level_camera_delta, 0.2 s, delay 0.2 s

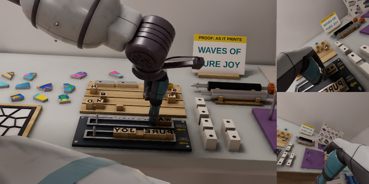R 384 189 651, 0 100 0, 37 0 93, 119, tips 21 -14 152, 30 130 154, 6 130 155. L 59 454 800, 0 100 0, -2 0 -100, 7, tips 21 -38 153, 24 -76 155, 9 -55 79. Camera 502, 2 45 90, 100 -5 0

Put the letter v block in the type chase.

R500500500 L503513500500500500493t502488497i502512496m500500500
